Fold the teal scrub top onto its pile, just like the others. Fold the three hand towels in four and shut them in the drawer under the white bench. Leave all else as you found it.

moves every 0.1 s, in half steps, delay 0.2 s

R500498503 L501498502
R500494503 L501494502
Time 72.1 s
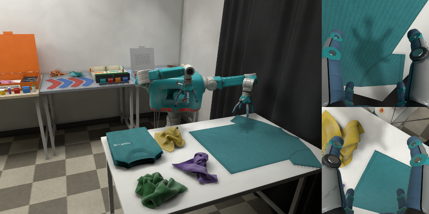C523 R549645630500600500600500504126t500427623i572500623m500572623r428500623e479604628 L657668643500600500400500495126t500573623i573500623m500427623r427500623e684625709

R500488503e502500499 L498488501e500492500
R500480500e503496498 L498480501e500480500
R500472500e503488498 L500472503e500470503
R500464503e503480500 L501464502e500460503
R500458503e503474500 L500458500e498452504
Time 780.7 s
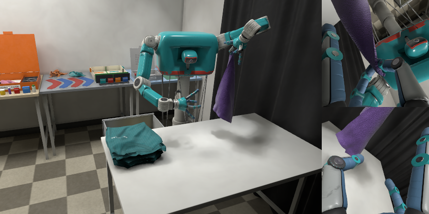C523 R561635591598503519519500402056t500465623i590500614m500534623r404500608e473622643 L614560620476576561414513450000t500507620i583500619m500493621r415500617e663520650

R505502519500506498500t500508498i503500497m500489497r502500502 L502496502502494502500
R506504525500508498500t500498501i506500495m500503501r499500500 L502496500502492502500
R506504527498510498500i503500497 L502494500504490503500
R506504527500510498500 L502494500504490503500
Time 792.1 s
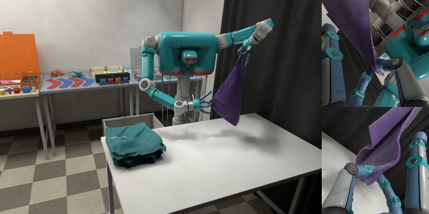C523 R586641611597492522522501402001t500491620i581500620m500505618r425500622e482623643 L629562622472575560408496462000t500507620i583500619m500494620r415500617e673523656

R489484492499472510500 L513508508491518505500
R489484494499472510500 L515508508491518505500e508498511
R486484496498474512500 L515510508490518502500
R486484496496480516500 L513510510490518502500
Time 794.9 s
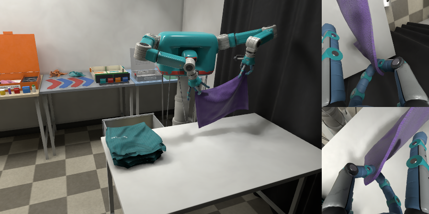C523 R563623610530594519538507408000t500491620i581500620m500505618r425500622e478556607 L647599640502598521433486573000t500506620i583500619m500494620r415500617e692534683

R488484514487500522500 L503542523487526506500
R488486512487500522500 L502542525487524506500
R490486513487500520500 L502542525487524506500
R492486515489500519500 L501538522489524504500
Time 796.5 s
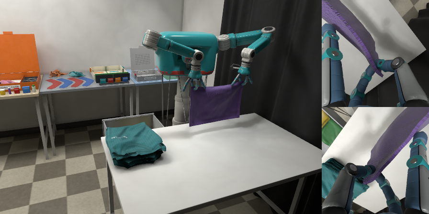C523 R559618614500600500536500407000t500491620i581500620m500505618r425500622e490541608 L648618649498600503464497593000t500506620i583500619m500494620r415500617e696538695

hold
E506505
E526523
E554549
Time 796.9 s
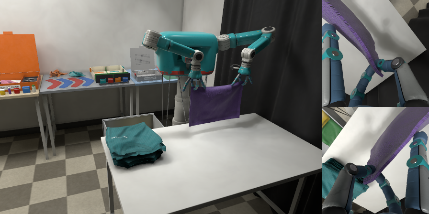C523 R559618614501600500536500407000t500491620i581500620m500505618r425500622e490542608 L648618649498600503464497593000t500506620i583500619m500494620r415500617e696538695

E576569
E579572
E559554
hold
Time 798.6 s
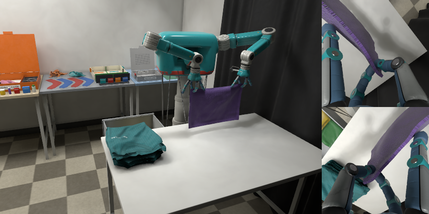C523 R558624616499600503536503407000t500491620i582500620m500505618r425500622e491546608 L648624650498600504464496593000t500506620i583500619m500494620r415500617e697540693

R499530497 L500530500498500499500
R503530495497500498500 L503528495497500498500
R504526489493500496500 L505526487492500498500
R506522482492500498500 L506524482490500497500
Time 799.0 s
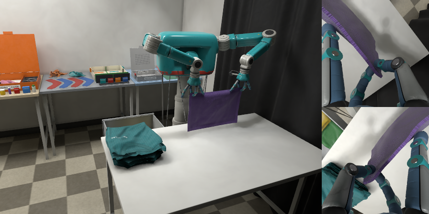C523 R558632615499600503536503407000t500491620i582500619m500505618r425500622e492551607 L648632650499600503464497593000t500506620i583500619m500494620r415500617e697544690

R508518479490500497500 L508520479490500497500
R510516476489500496500 L511514477490500497500
R511512474489500496500 L511512474489500496500
R511512474490500497500e512500500 L511512474489500496500
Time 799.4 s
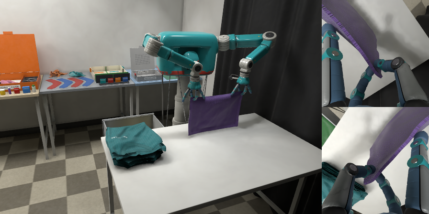C523 R559636611501600497536497407000t500491620i582500619m500505618r425500622e493553608 L650636646501600497464503593000t500506620i583500619m500494620r415500617e697547688

R510512476490500497500e511502502 L511512474489500496500e501506494
R511514474489500496500 L510514476490500497500e496506486
R509518477490500497500 L509516477490500497500
R509518477493500496500 L507518476490500497500
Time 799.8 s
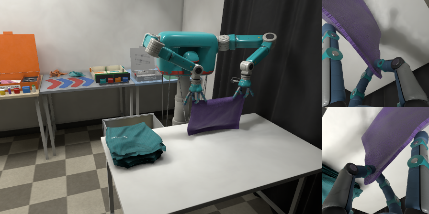C523 R562640604505599489536488407000t500491620i582500619m500505618r425500622e495555608 L652640639504599488464512593000t500506620i583500619m500494620r415500617e696549686

R508520479493500496500 L508522479493500496500
R507522481492500498500 L508522482493500496500
R508522482492500498500 L508522482492500498500
R508522482492500498500 L507522481492500498500
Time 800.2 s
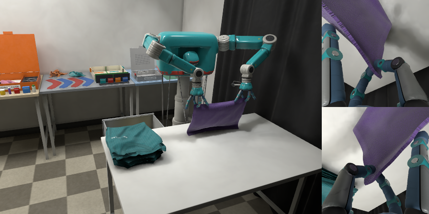C523 R564645599507598483535482408000t500491620i582500619m500505618r425500622e497558608 L654645634507598483465518592000t500506620i583500619m500494620r415500617e696552683

R507524481492500498500 L507524481492500498500
R508524482493500496500 L507524481492500498500
R508522482493500496500 L508522482494500499500
R507522481494500499500 L508522482495500497500
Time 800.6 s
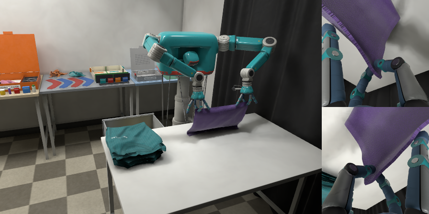C523 R565650595508597479535477409000t500491620i582500619m500505618r425500622e499563609 L656650630508597478465523591000t500506620i583500619m500494620r415500617e695556681

R508522482496500500500 L507522481495500497500
R507524483497500498500 L507524481
R506524482495500497500 L507524481496500500500
R507522481495500497500 L507522483494500499500
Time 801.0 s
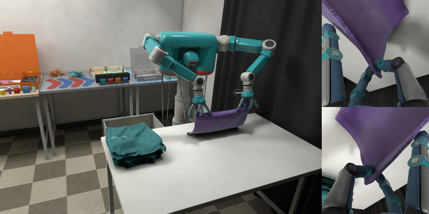C523 R567656591509596475534474410000t500491620i583500619m500505618r425500622e501567610 L657656625510596475465527590000t500506620i583500619m500494620r415500617e694561678

R507520483497500498500 L506520485
R505518487496500500500e515512506 L505518487497500498500
R503512490 L503514490
R502506492498500499500 L503508495498500499500
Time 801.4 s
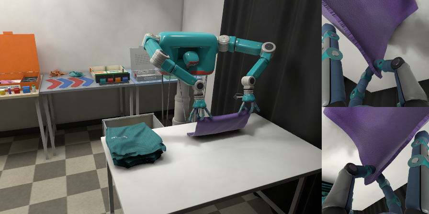C523 R569661587511596473534471411000t500491620i583500619m500505618r425500622e503571611 L659661621510595472465530589000t500506620i583500619m500494620r415500617e693565676

R501502498 L501502498
hold
R501498503
hold
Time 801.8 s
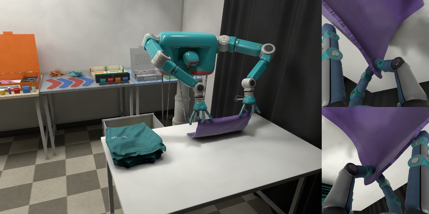C523 R569663585511595472534469411000t500491620i583500619m500505618r425500622e504572612 L660663620511595471466531589000t500506620i583500619m500494620r415500617e692566676

hold
hold
hold
hold
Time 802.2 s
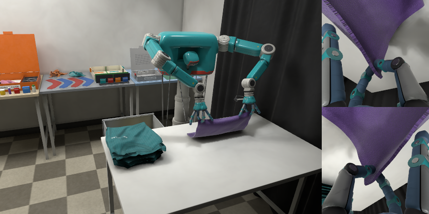C523 R569663585511595472534469411000t500491620i583500619m500505618r425500622e504572612 L660663620511595471466531589000t500506620i583500619m500494620r415500617e692566676

R499496502
R498492503 L500492504
R496486507 L498486508502500501500
R495480513502500501500 L495480513
R492476518503500502500 L494476518503500502500
R490470522505500503500 L494472522506500501500
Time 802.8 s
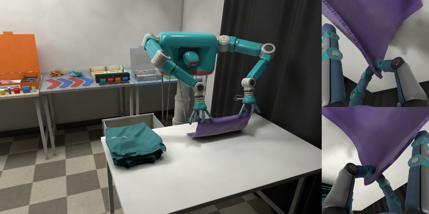C523 R569661587511595472534470411000t500491620i583500619m500505618r425500622e503571611 L659661621510595472466530589000t500506620i583500619m500494620r415500617e693564676

R490468524506500501500 L493468524506500501500e507470509
R490468524506500501500 L492466525506500501500
R490466524505500503500 L492466525506500501500
R490466524507500504500 L492466525505500503500
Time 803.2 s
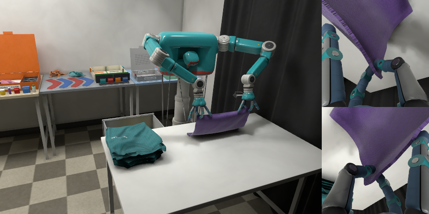C523 R567655591510597476535474410000t500491620i583500619m500505618r425500622e500566610 L657655626509597476465526590000t500506620i583500619m500494620r415500617e694559678

R489466523507500504500 L492466525505500503500
R490466524508500502500 L492466525506500501500
R490466524506500501500 L492466525508500502500
R490466524507500504500e495472497 L490466524508500502500
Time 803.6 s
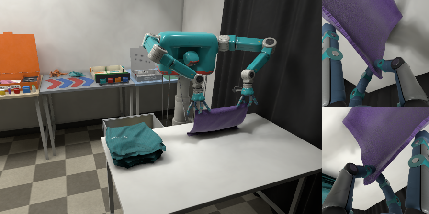C523 R565648596508598481535480409000t500491620i583500619m500505618r425500622e497561608 L656648631507598480465521591000t500506620i583500619m500494620r415500617e695554682

R490466524507500504500 L492466525508500502500
R490466524508500502500 L492466525508500502500
R490466524510500503500 L493466524508500502500
R489466523509500505500 L490466524509500505500
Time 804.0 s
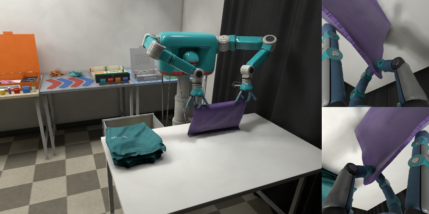C523 R563642601506599485536484408000t500491620i583500619m500505618r425500622e495556608 L654642636506599485464516592000t500506620i583500619m500494620r415500617e696550685

R490466524507500504500 L492466525509500505500
R492466525508500502500 L492468525508500502500
R489468526510502503500 L491468527508500502500
R487470527510502503500 L489468526510500503500
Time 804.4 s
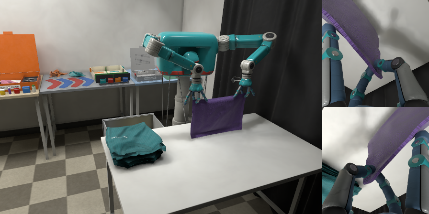C523 R561634607504600492536492407000t500491620i583500619m500505618r425500622e493552608 L652635641502600492464509593000t500506620i583500619m500494620r415500617e697546689

R488470528510500503500 L491470527510500503500
R490470529511500504500 L490472529511500504500
R490472529513500505500 L489472531513500505500
R488474528513500505500 L489474531514500504500
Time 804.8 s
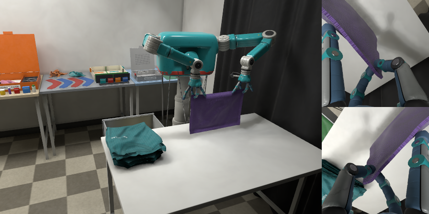C523 R558629613501600500536500407000t500491620i583500619m500505618r425500622e491549608 L649629647500600499464501593000t500506620i583500619m500494620r415500617e697543692

R487476530511500504500 L490474529512500503500e499484506
R488478528510500506500 L491476527511500504500e499484509
R490480524509500505500 L492480525510500503500
R492484521508500502500 L495486520508500502500
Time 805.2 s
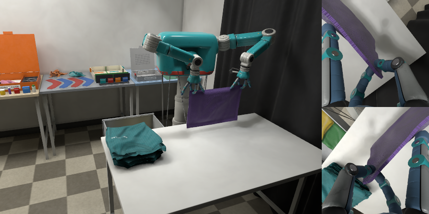C523 R556624618498600508536508407000t500491620i583500619m500505618r425500622e490547608 L647624653497600507464492593000t500506620i583500619m500494620r415500617e697540694

R494488515506500501500 L496490514505500503500
L498494508
L498496503
hold
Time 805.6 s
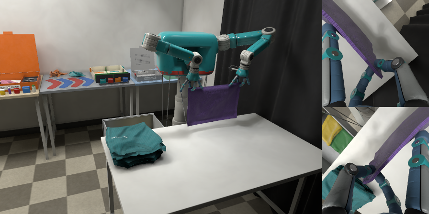C523 R555622622496599513536514408000t500491620i583500619m500505618r425500622e489546608 L646622656494599512464487592000t500506620i583500619m500494620r415500617e697539695

hold
hold
hold
hold
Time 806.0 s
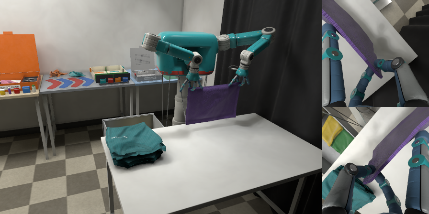C523 R555622622496599513535514408000t500491620i583500619m500505618r425500622e489546608 L646622656494599512464486592000t500506620i583500619m500494620r415500617e697539695

hold
hold
hold
hold
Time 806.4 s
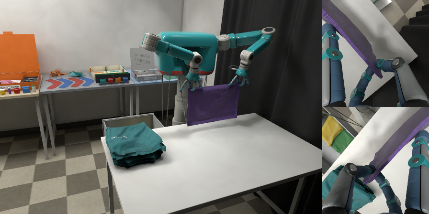C523 R555622622496599513535514408000t500491620i583500619m500505618r425500622e489546608 L646622656494599512464486592000t500506620i583500619m500494620r415500617e697539695

hold
hold
hold
hold
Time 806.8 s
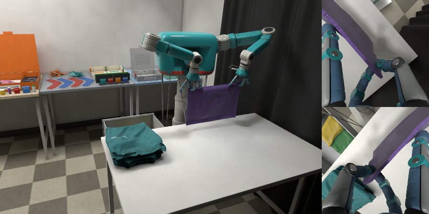C523 R555622622496599513535514408000t500491620i583500619m500505618r425500622e489546608 L646622656494599512464486592000t500506620i583500619m500494620r415500617e697539695

hold
hold
hold
hold
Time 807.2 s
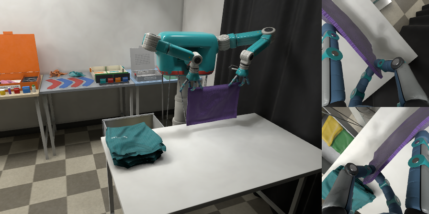C523 R555622622496599513535514408000t500491620i583500619m500505618r425500622e489546608 L646622656494599512464486592000t500506620i583500619m500494620r415500617e697539695

R499504502 L501504503
R502512501 L500512500498500499500
R501520498496500500500e507506500 L502520497497500498500
R502526492494500499500e507508500 L504526493495500497500
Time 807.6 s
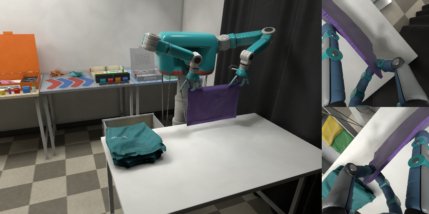C523 R555623622496599513535514408000t500491620i583500619m500505618r425500622e490547607 L646623656495599512464487592000t500506620i583500619m500494620r415500617e697539695

R507526483490500497500e507510500 L506528482490502497500
R511526474487500495500e507512500 L511526474487500495500
R512520468485500494500e509506501 L512520468484500495500
R514516464483500493500 L513516466484500495500
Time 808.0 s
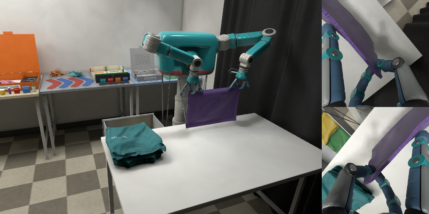C523 R556628619497600508536508407000t500491620i583500619m500505618r425500622e491549607 L647629653497600507464493593000t500506620i583500619m500494620r415500617e697542692

R514514464482500494500 L514514464485500494500
R514514464484500495500 L514514464485500494500
R512516463487500495500 L512516463485500494500
R514518464487498495500 L514516464486500496500
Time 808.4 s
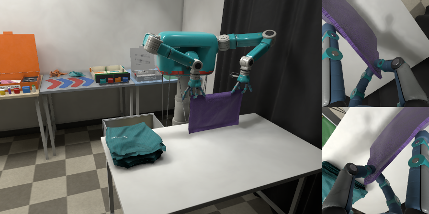C523 R559633611502600496536496407000t500491620i583500619m500505618r425500622e493550608 L650633645501600496464504593000t500506620i583500619m500494620r415500617e697545689

R513520466487498495500 L513520466486500496500
R512522468487500495500 L514522469489500496500
R513524470490502497500 L512526472491500495500
R512528472492500498500 L510528471490500497500
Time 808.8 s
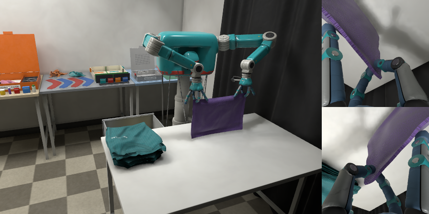C523 R562637602506599487536486408000t500491620i583500619m500505618r425500622e495553608 L653637637505599486464515592000t500506620i583500619m500494620r415500617e696548686

R511532474492500498500 L509530473490500497500
R510532476490500497500 L510532476492500498500
R509530477491500495500 L509532477492500498500
R509532477493500496500 L509532477492500498500e493520480
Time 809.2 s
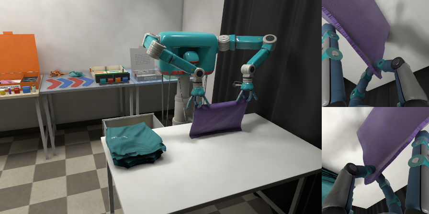C523 R565644596507598481535479409000t500491620i583500619m500505618r425500622e498559608 L655644630507598480465522591000t500506620i583500619m500494620r415500617e695553683

R509534477494500499500 L509532477495500497500
R509534477494500499500 L509532477495500497500
R510534478495500497500e519524507 L509536477494500499500
R508532479495500497500 L508534479494500499500
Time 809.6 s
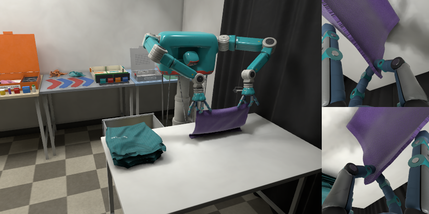C523 R567652590509597476535474410000t500491620i583500619m500505618r425500622e500565609 L658652625509597476465526590000t500506620i583500619m500494620r415500617e694558678

R508530482 L508530482
R506526485497500498500 L506526485497500498500
R503520490497500498500 L504520489497500498500
R501512494496500500500 L501514494
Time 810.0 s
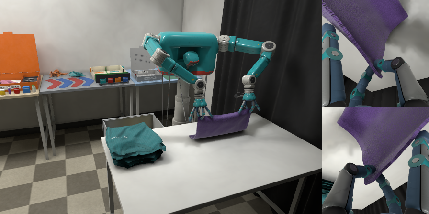C523 R569660585511596473534471411000t500491620i583500619m500505618r425500622e503570611 L660660620510595472466530589000t500506620i583500619m500494620r415500617e693563676

R501504498 L501504498498500499500
R500500500
hold
hold
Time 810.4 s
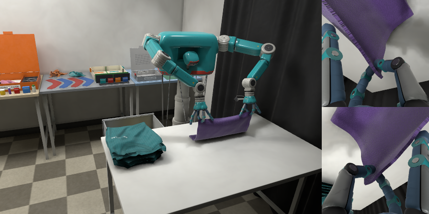C523 R569662584511595471534469411000t500491620i583500619m500505618r425500622e504572612 L660662619511595471466531589000t500506620i583500619m500494620r415500617e692565675

hold
hold
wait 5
R501492503 L499492502
R501484503502500501500 L499486502502500501500
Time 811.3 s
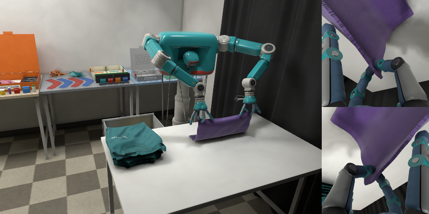C523 R569662584511595471534469411000t500491620i583500619m500505618r425500622e504572612 L660662619511595471466531589000t500506620i583500619m500494620r415500617e692565675

R499476502504500500500 L501476503503500502500
R498470503506500501500 L501470503505500503500
R498464503505500503500 L500464504505500503500
R500460504507500504500 L497460505508500502500
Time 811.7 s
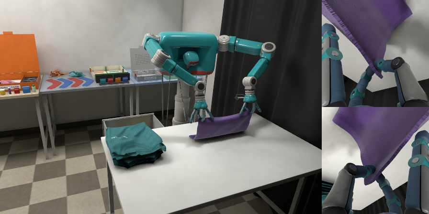C523 R569658585511596474534472410000t500491620i583500619m500505618r425500622e503570611 L660658619510596473465528589000t500506620i583500619m500494620r415500617e693562676

R498460508508500502500 L498460508508500502500
R498460508508500502500 L498460508508500502500e503470502
R496460507507500504500 L498460508508500502500
R498458508510500503500 L498458508508500502500
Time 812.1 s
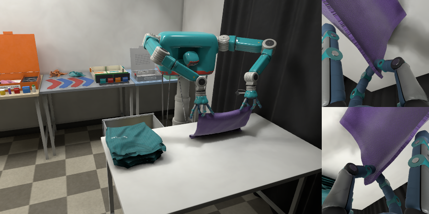C523 R569649586508598480535478409000t500491620i583500619m500505618r425500622e502565610 L659649620507598479465522591000t500506620i583500619m500494620r415500617e693556677

R497460510510500503500 L497460510510500503500
R495460509509500505500 L497460510510500503500
R494460510509500505500e499476497 L497460510510500503500
R495462513510500503500e499474497 L496462514510500503500
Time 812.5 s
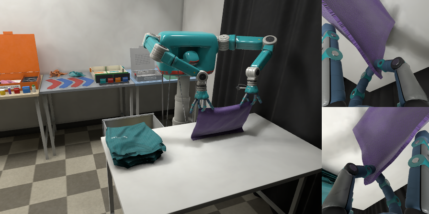C523 R568642587506599486536485408000t500491620i583500619m500505618r425500622e501560609 L659642622505599485464516592000t500506620i583500619m500494620r415500617e694551678

R492468521511500504500 L492468521511500504500
R491474527513500505500 L492474525515500506500
R487484530515500506500 L489484531515500506500
R487492534515500506500 L487492534516500505500
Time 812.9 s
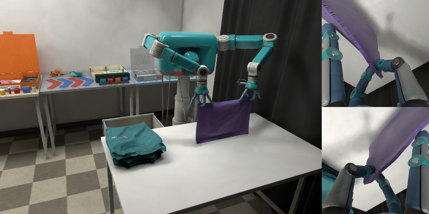C523 R567636592502600494536494407000t500491620i583500619m500505618r425500622e500556609 L657636626502600494464506593000t500506620i583500619m500494620r415500617e694547680

R486500536516500505500 L488498537516500505500e500494500
R486504536516500505500 L488502537513500505500e498496499
R487510534513500505500 L487510534511500504500
R488516532510500506500 L488518532511500504500
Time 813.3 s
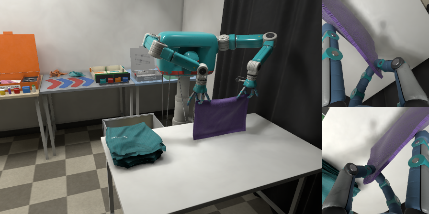C523 R564636600498600507536507407000t500491620i583500619m500505618r425500622e499557608 L654636634497600506464494593000t500506620i583500619m500494620r415500617e694546681

R489520531510500503500 L489520531511500504500
R490522529510500503500 L490522529510500503500
R488522528510500503500 L490522529510500503500
R490522529507500504500 L490522529508500502500
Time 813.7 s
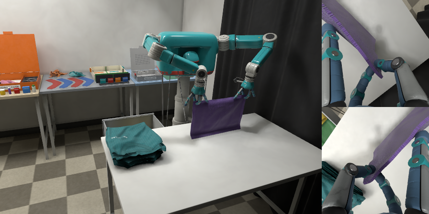C523 R562640605495599513536514408000t500491620i583500619m500505618r425500622e498560608 L652640640495599513464486592000t500506620i583500619m500494620r415500617e694549680

R490524529507500504500 L489524526507500504500
R491524527508500502500 L489526526507500504500
R490526524508500502500 L492526525508500502500
R490526524506500501500 L492526525506500501500
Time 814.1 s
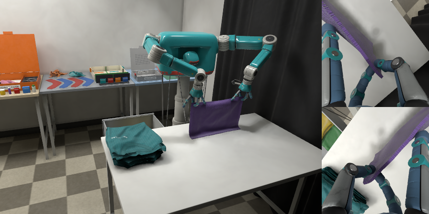C523 R559647612493598520535521409000t500491620i583500619m500505618r425500622e498564609 L649647646492598519465479591000t500506620i583500619m500494620r415500617e694552679

R490526524505500503500 L490526524505500503500
R489526526505500503500 L489526526505500503500
R490526524503500502500e498514503 L492526525505500503500
R492526525504500500500e498514503 L492526525504500500500
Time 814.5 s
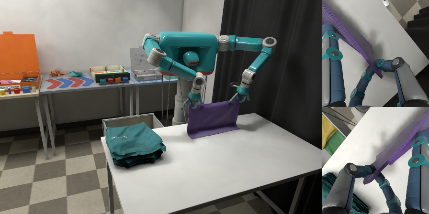C523 R557652616491597523535525410000t500491620i583500619m500505618r425500622e497569609 L648652651490597523465475590000t500506620i583500619m500494620r415500617e694556678

R491526523506500501500e502518504 L490526524504500500500
R491526523 L491526523503500502500
R492524521503500502500 L492524521503500502500
R493520519503500502500 L493520519503500502500
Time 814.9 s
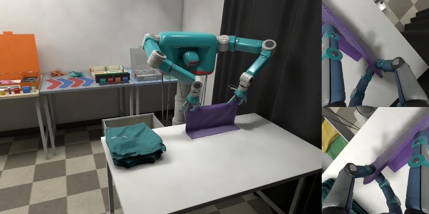C523 R555659622490596527535529411000t500491620i583500619m500505618r425500622e498572610 L646659656489596526465471589000t500506620i583500619m500494620r415500617e693560677

R495516513 L495516516
R497510510502500501500 L497510510502500501500
R498504508
hold
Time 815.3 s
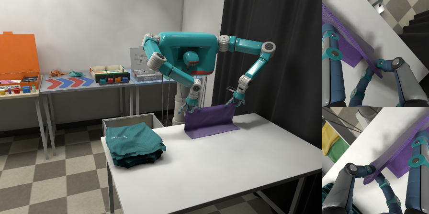C523 R554662624489595529534531411000t500491620i583500619m500505618r425500622e498575611 L645662658488595528466470589000t500506620i583500619m500494620r415500617e693563677

hold
hold
hold
hold
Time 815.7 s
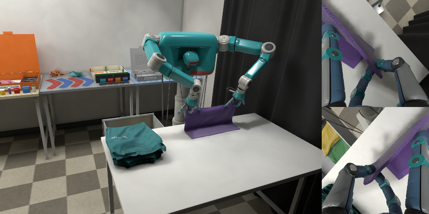C523 R554662624489595529534531411000t500491620i583500619m500505618r425500622e498576611 L644662659488595528466469589000t500506620i583500619m500494620r415500617e693563677

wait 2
R500496500
hold
Re497502498 Le501500498
Re496506495 Le502502501
R499496502e494508494 Le504508505
Re492510493 L502494501e504510509
Re492510493 Le506512510
